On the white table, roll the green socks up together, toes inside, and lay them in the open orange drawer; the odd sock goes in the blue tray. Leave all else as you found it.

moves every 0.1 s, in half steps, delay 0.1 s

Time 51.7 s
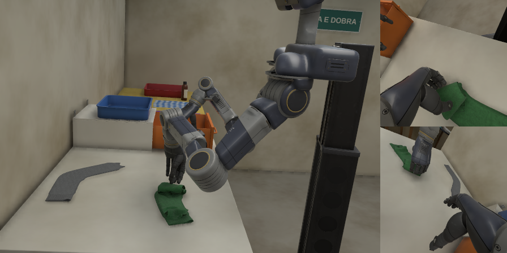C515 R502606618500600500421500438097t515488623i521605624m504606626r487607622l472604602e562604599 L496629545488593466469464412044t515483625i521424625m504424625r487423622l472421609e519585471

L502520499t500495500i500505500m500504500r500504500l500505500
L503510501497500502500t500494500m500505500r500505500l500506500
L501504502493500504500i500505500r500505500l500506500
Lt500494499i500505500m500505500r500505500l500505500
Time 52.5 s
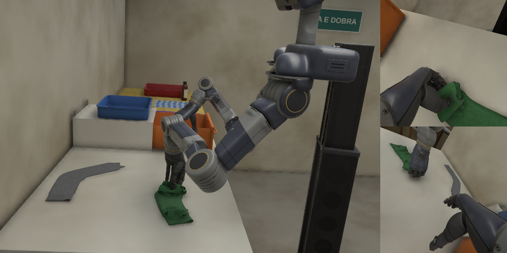C515 R502606618500600500421500438097t515488623i521605624m504606626r487607622l472604602e562604599 L496633545486591462470459414026t515475624i521434625m504433625r487432622l472431609e519586472

Lt500496500i500505500m500505500r500506500l500505500
L502502499t500495500i500505500m500505500r500506500l500505500
L502504499t500495500i500505500m500505500r500506500l501505500
Lt500494500i500505500m500505500r500506500l501505500
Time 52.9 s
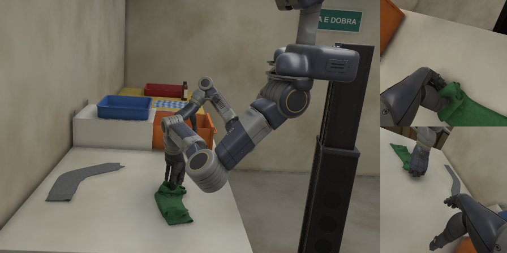C515 R502606618500600500421500438097t515488623i521605624m504606626r487607622l472604602e562604599 L496634545486591462470459414017t515472625i521440626m504439625r487440622l472438609e519586472

L502502499t500493500i500506500m500506500r500506500l500505500
L502504499t500492500i500506500m500506500r500506500l500505500
L502502499502500499500t500497499i500507499m500506499r500506500l500505500
L502490495508496498500i500508498m500507499r500506499l500505500
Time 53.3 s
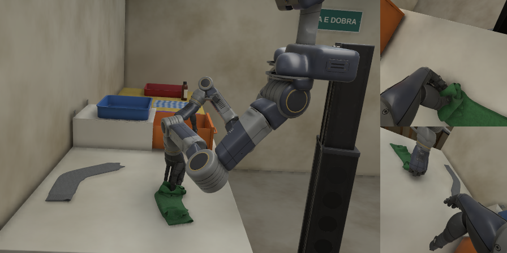C515 R502606618500600500421500438097t515488623i521605624m504606626r487607622l472604602e562604599 L496634545486591462470459414011t515471626i521445626m504445626r487447622l472445609e519586472

L500476488518492495500i500508498m500507499r500506499l500505500
L500456479532486491500m500506500l500504500
L500442472544478489500t500489498i499503499m501502499
L500444463550470490500t501482496i499506498m501503498
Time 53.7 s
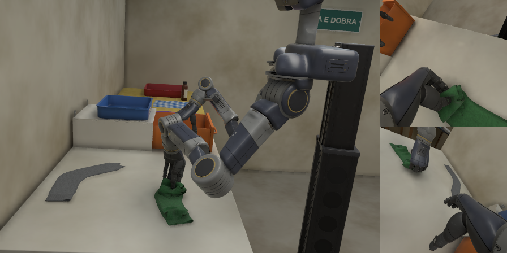C515 R502606618500600500421500438097t515488623i521605624m504606626r487607622l472604602e562604599 L496629544492596474474472408009t515473625i522449626m503450626r487452622l472450609e524588467

L500454459553464493500t502475493i498509496m501505496e614550466
L502468458554458497500t502476492i499511495e635558491
L503480460548456500500t502477493i499512495e644560527
L503490469535466501500
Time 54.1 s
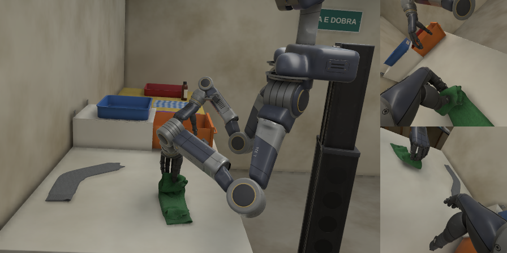C515 R502606618500600500421500438097t515488623i521605624m504606626r487607622l472604602e562604599 L496619536498599512499512401006t514469625i521447626m504448626r487453622l472451609e549599460

L500498479520476503500
L501502486514482504500e560526570
L504502486514482504500e556528599
L503502485515482503500e545522633
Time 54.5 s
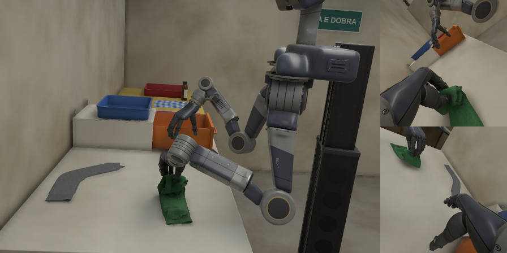C515 R502606618500600500421500438097t515488623i521605624m504606626r487607622l472604602e562604599 L496618532491595532519533407006t514468625i523447626m504447627r487452622l472451609e570608473

L502500483515482503500m500509496e522508669
L503504480520480507500e504486686
L506514474525478509500e498472655
L511520471528476509500e499470601
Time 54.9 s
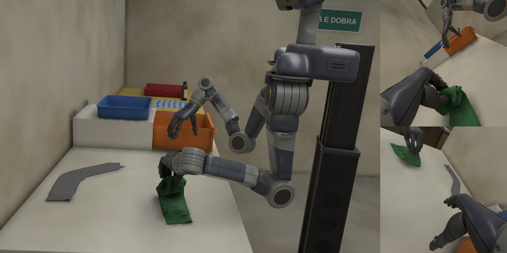C515 R502606618500600500421500438097t515488623i521605624m504606626r487607622l472604602e562604599 L495618528480587545532549419006t514468625i523447626m503447627r487452622l472451609e575607517

L510528465530476513500e505480554
L507540459532478516500e510492517
L504542461529484516500i497514495e508502493
L501532474518492511500e505506484
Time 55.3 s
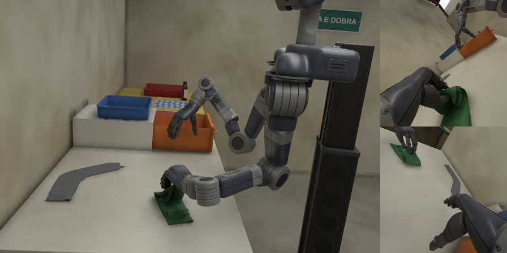C515 R502606618500600500421500438097t515488623i521605624m504606626r487607622l472604602e562604599 L496624522465574557538567436006t514467625i523447626m503447627r487452622l472451609e576605524

L502518487507496505500t503479493e502504487
Lt504478493
L502500499500500500500m502510496
hold
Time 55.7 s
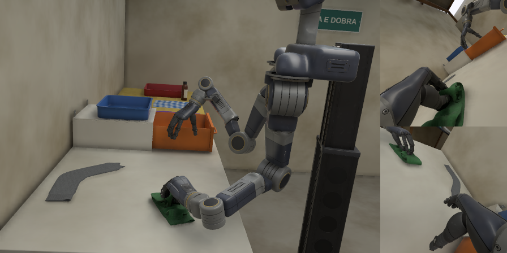C515 R502606618500600500421500438097t515488623i521605624m504606626r487607622l472604602e562604599 L496628519459567562537574444006t513467625i520447626m503447627r487452622l472451609e577605522

Li500514495
hold
hold
Lt503479493i498512495m500509495r501500500l500499500
Lt502490497i498499500m500499498r500492501l499493501
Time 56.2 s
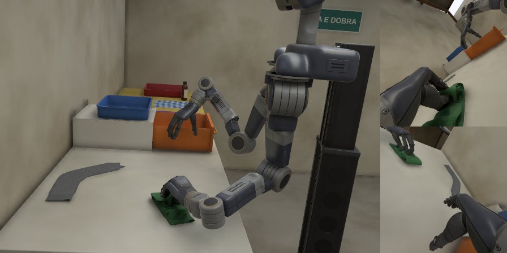C515 R502606618500600500421500438097t515488623i521605624m504606626r487607622l472604602e562604599 L496628519459567562537574444006t514468625i523448626m504447628r487452622l472451609e577605522

Lt502506499i500484501m500485499r499477502l498480502e507502492
Lt502515500i500476500m501481499r499475501l500473500
Lt501518500i499477498m500478499r501477500
Lt500512500m500488499r501490498
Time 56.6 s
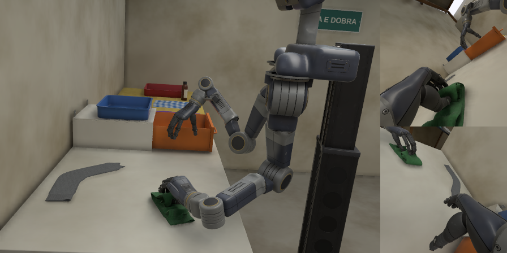C515 R502606618500600500421500438097t515488623i521605624m504606626r487607622l472604602e562604599 L496628519459567562537574444037t515480625i522428626m504428626r487426623l471425610e578606521

Li499494499r501496498l501495499
Lt500501500i500499500
Li500501500
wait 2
L502496499
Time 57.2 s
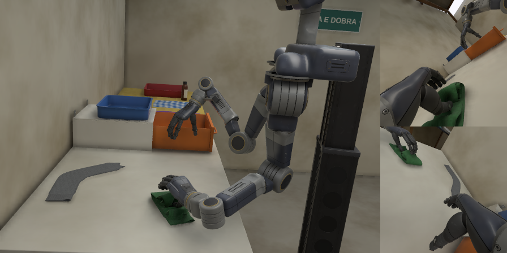C515 R502606618500600500421500438097t515488623i521605624m504606626r487607622l472604602e562604599 L496628519459567562537574444047t515484625i521423625m504423626r488422622l472420609e578606521

L503494498499500498500e507504492
L509492491495500496500e510504490
L514486483489500492500e511502487
L516476480479500487500e510502485
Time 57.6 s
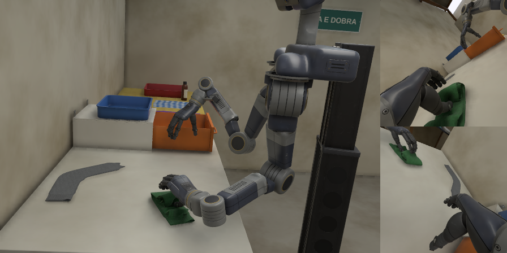C515 R502606618500600500421500438097t515488623i521605624m504606626r487607622l472604602e562604599 L497627517460570560539572442047t515484625i521423625m504423626r488422622l472420609e579606520

L514468481468502479500
L509458491457502472500
L499452503449500467500
L492454514447500463500
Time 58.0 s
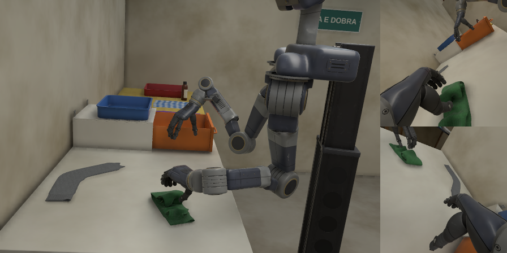C515 R502606618500600500421500438097t515488623i521605624m504606626r487607622l472604602e562604599 L499620514475589538549545425047t515484625i521423625m504423626r488422622l472420609e581607515

L487462521448500465500
L483476528449500467500
L481488531456498470500
L482494526467498477500e389466397
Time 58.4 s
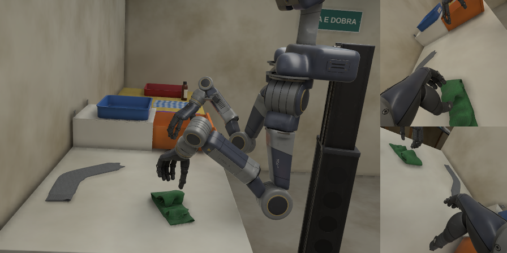C515 R502606618500600500421500438097t515488623i521605624m504606626r487607622l472604602e562604599 L497614517500600499554499416047t515484625i521423625m504423626r488422622l472420609e570610486

L489494518479498487500e419470442
L498496508490498494500e461484476
hold
hold
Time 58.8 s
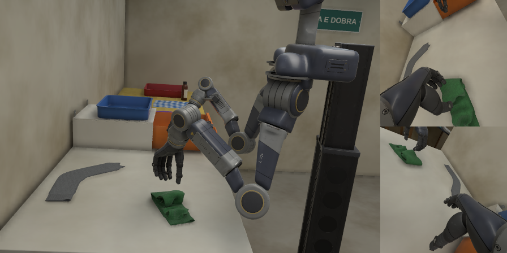C515 R502606618500600500421500438097t515488623i521605624m504606626r487607622l472604602e562604599 L495613520510598485554482418047t515484625i521423625m504423626r488422622l472420609e552605471

hold
hold
hold
hold
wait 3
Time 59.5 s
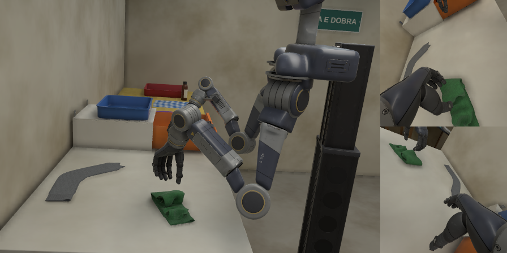C515 R502606618500600500421500438097t515488623i521605624m504606626r487607622l472604602e562604599 L495613520509598485554483418047t515484625i521423625m504423626r488422622l472420609e552605471

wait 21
L498506508496508497500t500501500i500498500m500498500r500498500l500498500
L491514517491516496500
L484528529484528493500
L480540539479540491500
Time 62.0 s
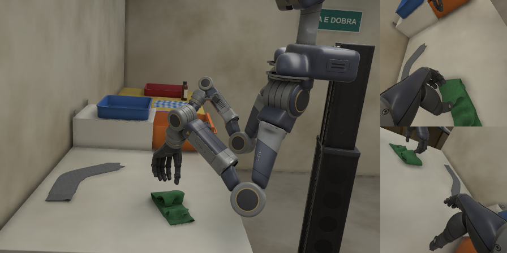C515 R502606618500600500421500438097t515488623i521605624m504606626r487607622l472604602e562604599 L493615522510597480547477415049t515485625i521421625m504421626r488421622l472419609e548603470

L480546539480538493500
L484550529485530494500
L494550517491518496500
L500544504
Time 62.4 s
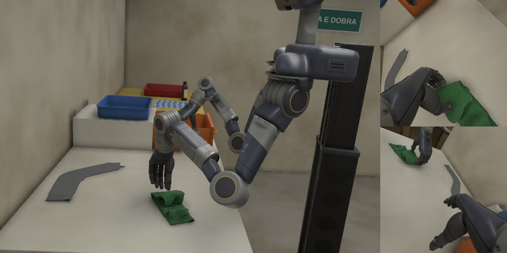C515 R502606618500600500421500438097t515488623i521605624m504606626r487607622l472604602e562604599 L489626529509593464522463410049t515485625i521421625m504421626r488421622l472419609e536598471

L503532501
L502520499t500495499i500504500m500505499r500504500l500504500
L500510500497500499500t500494499i500505500m500506499r500505500l500505500
L501504502493500499500t500495500i500505500r500505500l500505500
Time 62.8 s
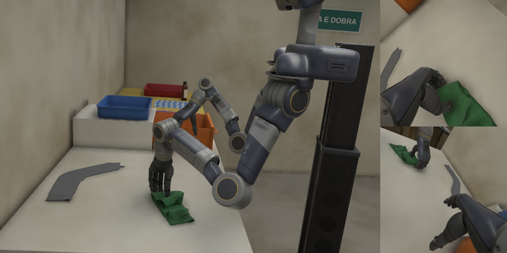C515 R502606618500600500421500438097t515488623i521605624m504606626r487607622l472604602e562604599 L489632529509593463521462410045t515483624i521423625m504423625r488422622l472421609e537599472

Lt500496500i500505500m500505500r500505500l500505500
L503502498i500504500m500504500r500505500l500505500
L503502498t500496500i500504500m500504500r500505500l500505500
L502502499t500496500i500504500m500504500r500505500l500505500
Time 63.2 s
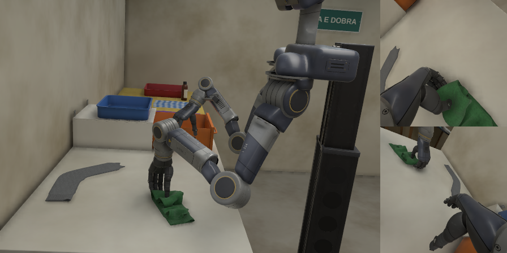C515 R502606618500600500421500438097t515488623i521605624m504606626r487607622l472604602e562604599 L489633529509591461521459411035t515479624i521430625m504430625r488430622l472428609e536599472

Lt500496500i500504500m500504500r500505500l500505500
L503502501t500495500i500504500m500504500r500505500l500505500
L503502501t500495500i500504500m500504500r500505500l501505500
L502502499t500495500i500504500m500504500r500505500l501505500
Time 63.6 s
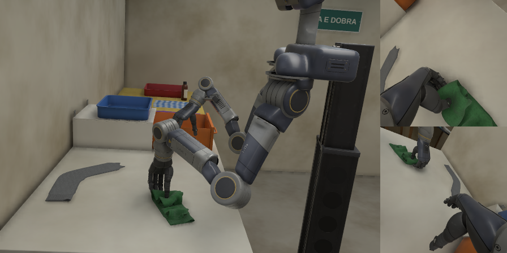C515 R502606618500600500421500438097t515488623i521605624m504606626r487607622l472604602e562604599 L489633529509591461521459411027t515476624i521434625m504434625r488435622l472433609e536599472

L502504499t501494500i500504500m500504500r500505500l500505500
Lt501494500i500505500m500505500r500505500l500505500
Lt500493499i500504500m500505500r500505500l500505500
L502504499t500492499i500505500m500505500r500505500l500505500
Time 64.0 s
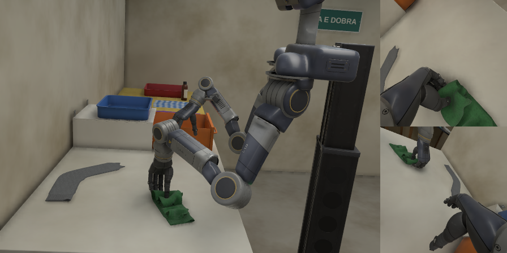C515 R502606618500600500421500438097t515488623i521605624m504606626r487607622l472604602e562604599 L489634529509591460521459411019t515473625i521439625m504439625r488441622l472440609e537599472

Lt500497499i500505500m500505500r500505500l500505500
Li500505500m500505500r500506500l500505500
L503494496505500502500i500506500m500505500r500506500l500505500
L505480493513500502500i500506500m500506500r500506500l500505500
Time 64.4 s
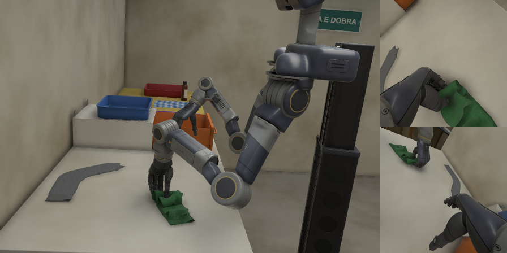C515 R502606618500600500421500438097t515488623i521605624m504606626r487607622l472604602e562604599 L489634529509592461521460411014t514473625i521443626m504444626r487447622l472446609e537599472

L509460483524498505500i500507499m500506499r500505499l500504500
L511446475535496510500i500508498m500507499
L515442466545494511500t501494499i500504499m500502499e580526492
L520446459551494513500t502486497i499507497m500503498r500501500
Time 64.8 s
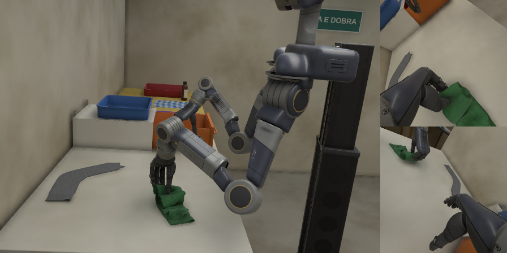C515 R502606618500600500421500438097t515488623i521605624m504606626r487607622l472604602e562604599 L491624525503599486525486404010t514474625i522449626m504450626r487452621l472451609e550604470

L523458451554492515500t502479494i498510496m501504497
L526472444557490516500t502478493i498511495m501506497
L528486440558488518500t502479494
L529502438556488519500
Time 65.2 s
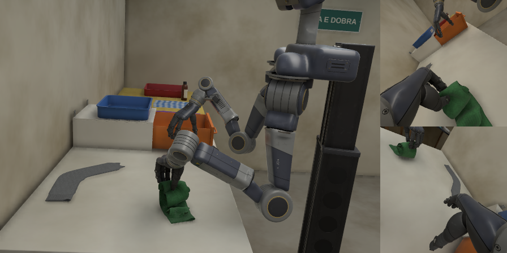C515 R502606618500600500421500438097t515488623i521605624m504606626r487607622l472604602e562604599 L495617516492597524530525408006t514469624i520448626m504449626r487452622l472451609e568609480

L531520437555490520500
L533536436552492519500i500513495
L529544445544494517500
L523544455533498514500
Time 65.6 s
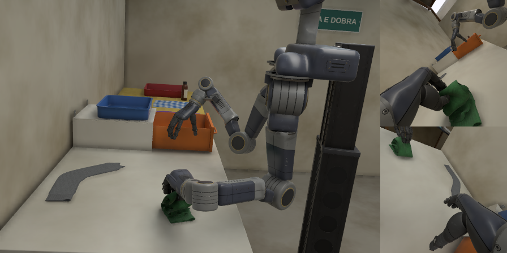C515 R502606618500600500421500438097t515488623i521605624m504606626r487607622l472604602e562604599 L501622503473575561529567431006t514468624i520447626m504448626r487452622l472451609e575610502

L516536471520500507500
L510524485511500503500
hold
L502502499
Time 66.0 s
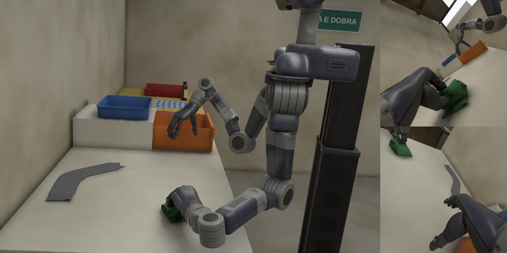C515 R502606618500600500421500438097t515488623i521605624m504606626r487607622l472604602e562604599 L503627499470566568526575439006t514468624i520447626m504448626r487452622l472451609e574610500

L502500499
hold
hold
hold
L501500502
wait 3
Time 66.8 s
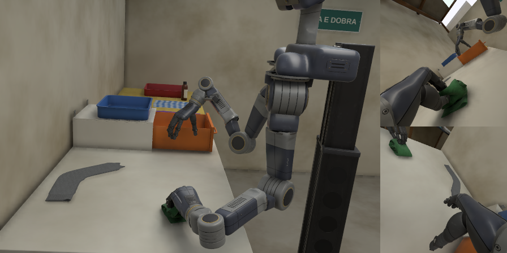C515 R502606618500600500421500438097t515488623i521605624m504606626r487607622l472604602e562604599 L503627499470567568527574439006t514468624i520447626m504448626r487452622l472451609e574610500

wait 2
R501498481500494500500 Lt502483495i500512496m500506497r501500500l500499500
R498498460500488500500 Lt502493498i501500499m500495499r500492501l498490502
R495500430500480500500 L502498499t501508500i501486501m500482500r500480501l499478501
R493500405500474500500 L503496498499500498500t501515500i500477499m500478499r499472501l500476500
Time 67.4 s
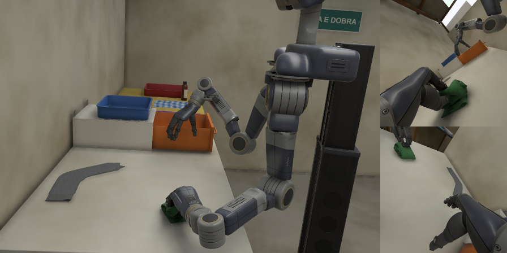C515 R501605612500600500425500434097t515488623i521605624m504606626r487607622l472604602e562604598 L503627499470567568527574439008t514469624i521447627m504444626r487447623l471445611e574610500

R493500394500470500500 L507490492494500497500t500517500i499478498m500482499r501480499
R492498392498468501500 L509486483488500495500t500511500i499484498m500490499l501491499
R492498392498468501500 L512478477479500491500t500503500i500494499r501497498l501494499
R491498395500468500500 L512470477467500486500i500499500
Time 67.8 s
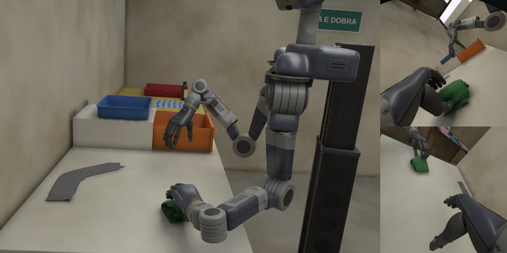C515 R499606589500600500443500418097t515488623i521605624m504606626r487607622l472604602e564605594 L504625497472572564529569434047t515485624i521422625m504423625r488423622l471424610e574610499

R493498394500468500500 L508458489454500480500
R493498394498468501500 L502450499448500477500i500501500
R491498395498470501500e480486468 L501448490449498478500e486500451
R491498395498470501500 L503450473456494479500e481496430
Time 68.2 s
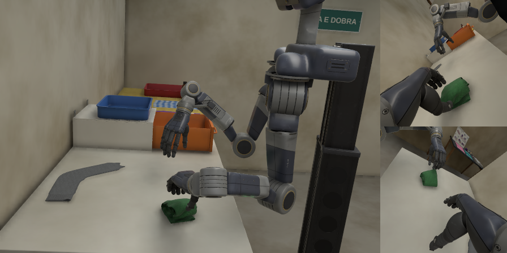C515 R497605565500600500464500407097t515488623i521605624m504606626r487607622l472604602e561603589 L506617493485593534537537415046t515484624i521422625m504423625r488422622l472420609e574611495

R493498398498470501500 L508452449469490485500e491490411
R495500404498472501500 L516458427481486490500e506482400
R494498403498472501500 L520460413486484492500e516474397
R493498398498470501500 L521458403488482491500e517464396
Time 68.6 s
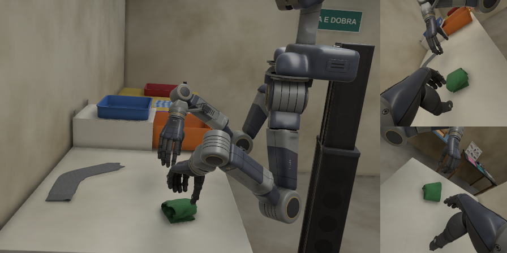C515 R495606543500600500486500401097t515488623i521605624m504606626r487607622l472604602e556599582 L508607479494599512547513413046t515484624i521423625m504423625r488422621l472420609e572609476

R498500398499466503500 L520456401489482492500e519456402
R507504398499462503500 L518456405489482492500e520454413
R520508401498458501500 L515466425490486494500e514460435
R532514406500454500500 L512476452494492497500e510472460
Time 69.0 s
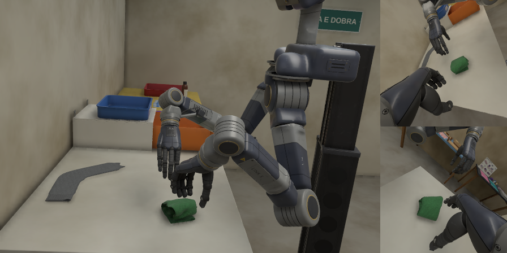C515 R495606520500600500513500401097t515488623i521605624m504606626r487607622l472604602e549592574 L512598457499600503559503420046t515484624i521423625m504423625r488422621l472420609e576600455

R534512426498460501500 L508486477497496499500e504486479
R526508449498472501500 L503494494497498499500e501494493
R516506475498484501500
R505500493
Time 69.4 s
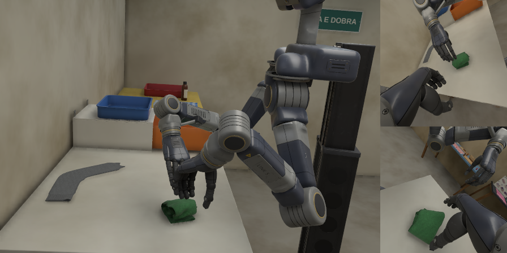C515 R500609505500600500539500408097t515488623i521605624m504606626r487607622l472604602e546586566 L513596453500600500562500421046t515484624i521423625m504423625r488422621l472420609e578596450

hold
L503500501
hold
hold
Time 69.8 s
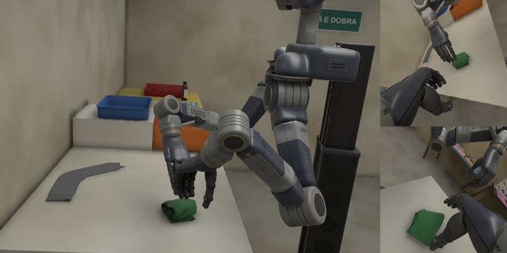C515 R500609504500600500540500408097t515488623i521605624m504606626r487607622l472604602e546585566 L513596453500600500562500421046t515484624i521423625m504423625r488422621l472420609e578596450

hold
R503500505
hold
hold
hold
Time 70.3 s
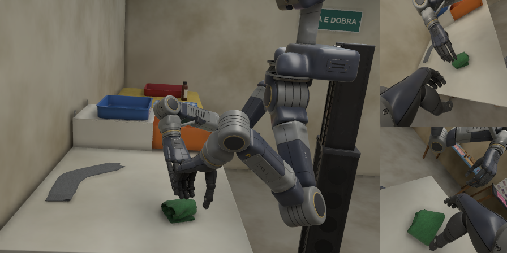C515 R501609505500600500540500408097t515488623i521605624m504606626r487607622l472604602e546586566 L513596453500600500562500421046t515484624i521423625m504423625r488422621l472420609e578596450

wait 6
R504510503500504500500
R506526503500508500500
R510548506500512500500
R508562507500512500500
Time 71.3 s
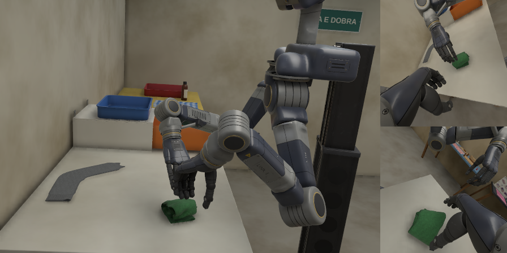C515 R501612505500600500537500407097t515488623i521605624m504606626r487607622l472604602e547587567 L513596453500600500562500421046t515484624i521423625m504423625r488422621l472420609e578596450

R506564506500510500500
R505560504
R504554503
R503548501
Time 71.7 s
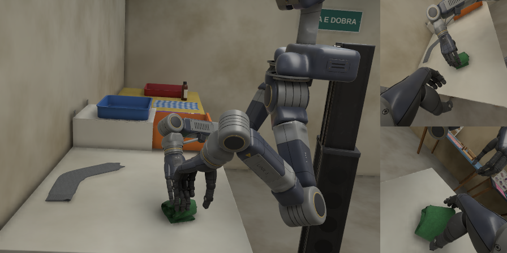C515 R502626506500600500530500405097t515488623i521605624m504606626r487607622l472604602e552593570 L513596453500600500562500421046t515484624i521423625m504423625r488422621l472420609e578596450

R503534501
R503520501
R501508502
hold
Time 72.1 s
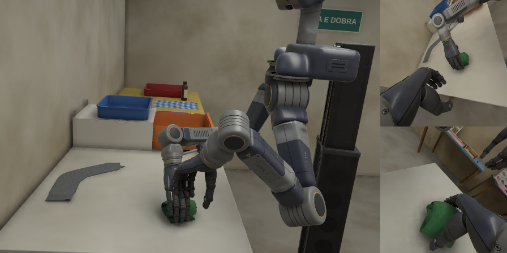C515 R502634506500600500530500405097t515488623i521605624m504606626r487607622l472604602e553594571 L513596453500600500562500421046t515484624i521423625m504423625r488422621l472420609e578596450

hold
R503498501t500509502i500493501m500496500r500496500l500497502
Rt500517502i500485501m500488500r500488500l500491505
Rt500515501i500486501
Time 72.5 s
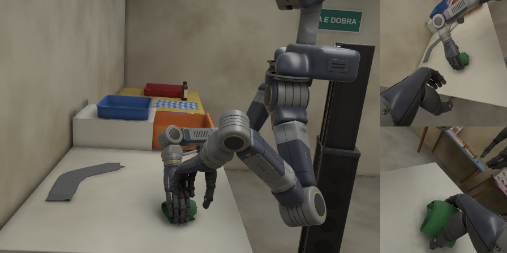C515 R502634506500600500530500405089t515496625i521597626m504601626r487602622l472601604e553594571 L513596453500600500562500421046t515484624i521423625m504423625r488422621l472420609e578596450

Rt500511500i500489500m500489500r500489499l501491504
Rt500509500i500490500m500489500r500489500l501490503
Rt500505500i500496500m500488500r500488500l500490502
Rt500505500i500496500m500495500r500495500l500493501
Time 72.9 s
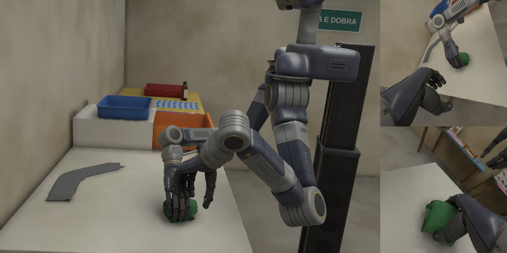C515 R502634506500600500530500405065t515508625i521585626m504588626r487589622l473589609e553594571 L513596453500600500562500421046t515484624i521423625m504423625r488422621l472420609e578596450

Ri500498500m500495500r500496500
hold
Rt500502500r500494500l500495500
Rt501510499i500495499m500496499r500494500l500494500
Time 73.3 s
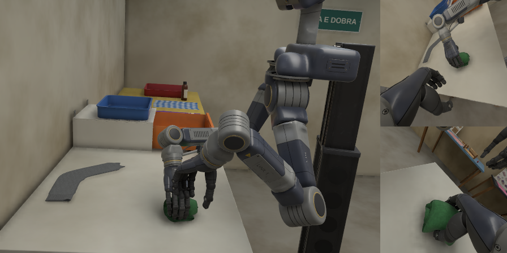C515 R502634506500600500530500405058t515510625i521583626m504582626r487583622l473585609e553594571 L513596453500600500562500421046t515484624i521423625m504423625r488422621l472420609e578596450

Rt501517498i500491499m500495499r500495500
Rt501517498i500490499m500494499r500496500l500497500
Rt500514497i500490499m500493499r500494500l500495500
R503498501t500511498i500491499m500492499r500492500l500493500
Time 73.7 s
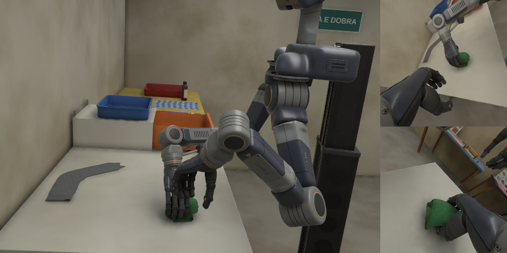C515 R502634506500600500530500405035t516525623i521573625m504577625r487577622l472578609e553594571 L513596453500600500562500421046t515484624i521423625m504423625r488422621l472420609e578596450

R503490501t500509498i500493499m500492499r500492500l500493500
R501478502t500508499i500494500m500493500r500494500l500494500
R502460503t500507499i500494500m500494500r500495500l500495500
R502444508t500506499m500495500r500495500l500495500
